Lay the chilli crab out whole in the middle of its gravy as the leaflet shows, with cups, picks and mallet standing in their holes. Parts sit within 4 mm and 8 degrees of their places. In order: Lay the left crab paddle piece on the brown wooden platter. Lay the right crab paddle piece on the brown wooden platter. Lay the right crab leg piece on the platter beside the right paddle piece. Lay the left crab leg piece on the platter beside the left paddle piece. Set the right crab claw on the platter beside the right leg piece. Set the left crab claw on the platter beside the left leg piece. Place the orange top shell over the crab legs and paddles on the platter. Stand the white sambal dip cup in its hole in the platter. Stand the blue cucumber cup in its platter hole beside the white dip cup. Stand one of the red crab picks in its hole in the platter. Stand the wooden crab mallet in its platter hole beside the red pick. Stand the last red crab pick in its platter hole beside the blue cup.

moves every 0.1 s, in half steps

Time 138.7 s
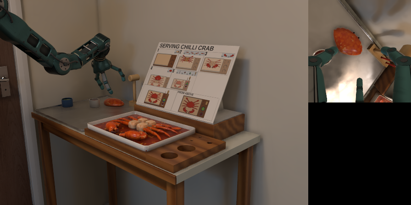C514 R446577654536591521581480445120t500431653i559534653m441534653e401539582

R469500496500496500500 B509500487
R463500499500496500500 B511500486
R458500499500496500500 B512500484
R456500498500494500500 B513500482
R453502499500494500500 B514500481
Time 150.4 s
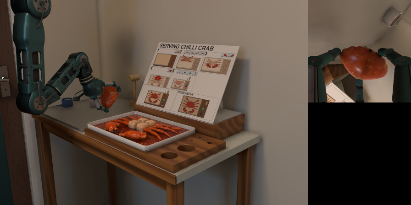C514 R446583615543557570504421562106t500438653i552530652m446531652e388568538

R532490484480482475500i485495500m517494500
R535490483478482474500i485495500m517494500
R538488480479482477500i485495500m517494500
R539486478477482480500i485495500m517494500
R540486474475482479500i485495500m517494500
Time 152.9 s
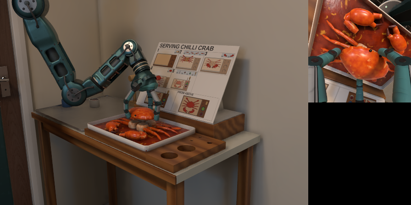C514 R489582542499600500432499574106t500438653i552530653m446531652e424562549

R499500502i485495500m517495500
R499500502500500500500i485495500m517495500
R500500500t500506501i485495500m517495500
R502512501i485495499m517495500
R502522501i485495499m517494500
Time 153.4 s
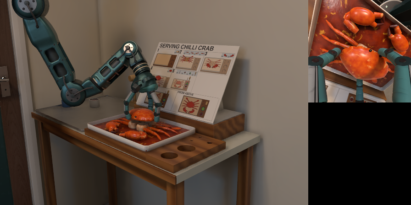C514 R489584542499600500432499574106t500438653i552530652m446531652e424562549

R499524502i485495500m517494500
R499518502i485495500m517495500
R499510502i485495500m517495500
R500502500i485495500m517495500
Ri485495500m517495500
Ri485495500m517495500
R500500500499500502500t500505500i488496500m513496500
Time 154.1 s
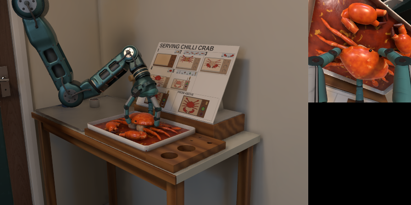C514 R489588542499600500432499574106t500438653i552530653m446531652e421563549

Rt500502500i496499500m504499500
Rt500499500i501500500m499500500
Rt500499500i501501500
Rt500498500i502501500m499501500
Rt500497500i502501500m498501500
Ri502501500
Ri502501500
R500496500
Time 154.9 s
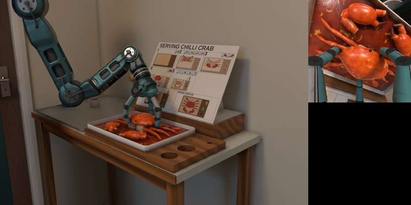C514 R489588542498600500432499574114t500434653i556532653m443533652e422563549

R500482500
R500468500t500500499
R500462500m500500501
R500462500
R500474500
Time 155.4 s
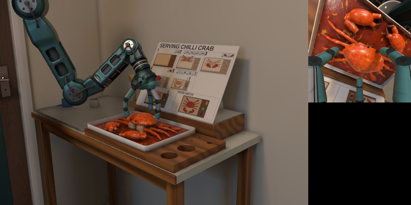C514 R489580542498600500432499574115t500434652i556532653m442533653e426562550

hold
hold
hold
R500496500
R500486500e500486500
R500470500e498468499
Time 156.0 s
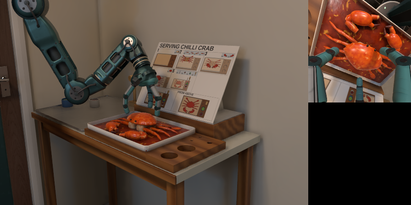C514 R489578542498600500432499574115t500434652i556532653m443533653e427560550

R500456500e500458500
R500448500e504456500
R500450500e504456500
R500456500e500458500
R500460500e500458500
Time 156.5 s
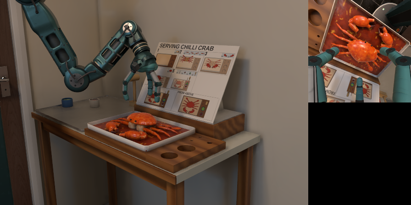C514 R489564542498600500432499574115t500434652i556532653m443533653e428548550

R500462500e498460499
R500460500e498460499
R500462500e498460499
R500472500e492464498
Re492480498
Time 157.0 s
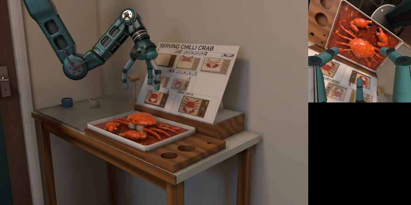C514 R489554542498600500432499574115t500434652i556532653m443533653e427537550

R500498500
hold
hold
hold
R490492513510504494500t500505500i496498500m503498500
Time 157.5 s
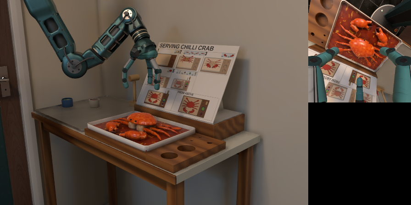C514 R489554542498600500432499574115t500434652i556532653m443533653e427536550

R480486528523506488500t500511500i491495500m508495500
R467490548533510486500t500511500i490494500m509495500
R455498569542514487500t500508500i490494500m509495500
R448506581547516490500t500504500i490494500m510494500
R444510588550518493500t500504500i496498500m509495500
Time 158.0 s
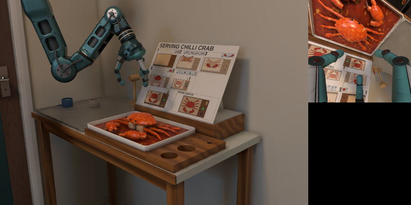C514 R480552558512594531440482578088t500447652i543525653m454526653e415540548

R446514589549520498500t500505500i496498500m504498500
R447516587548522504500m503498500
R448516585548522508500t500505500
R449516584548524513500t500502500i496498499m505497499
R449518584545526518500t500507499i490494498m510494498
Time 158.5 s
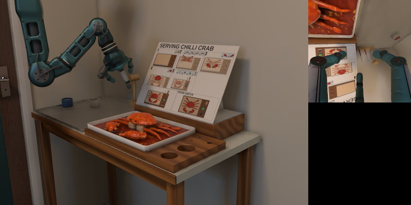C514 R466556584520573566458446573075t500453652i539523652m461523653e395543546

R450520582543526522500t500501500i501500500m500500499
R452520583538526526500i503502501m497502501
R452520581536528529500m495503501
R453520579533530532500
R453520579528528536500
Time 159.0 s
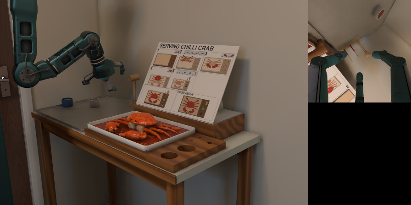C514 R453561607526551582493417555074t500455652i539523653m461523653e383542540

R453520579524528539500
R455522580522528539500
R455522580518528542500
R455520580512528544500
R456520579507528545500
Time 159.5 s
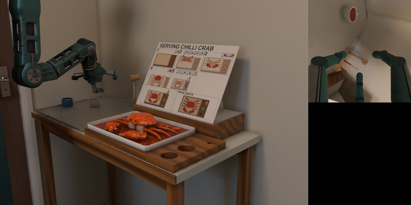C514 R440566629531547583538414534074t500455652i539523653m461523653e388543539

R455520580504528546500
R455522580500526546500
R458522580497526546500
R459524578493526546500
R461526574489524544500
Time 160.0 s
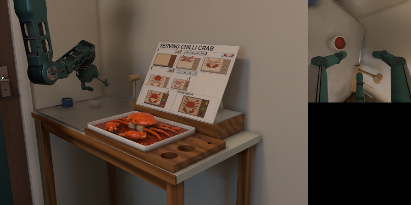C514 R428573650529560574578440518074t500454652i539523653m461523653e397543553

R468524562488520542500
R476522546488516534500
R487524527491512525500
R493524512494508515500
R498516503
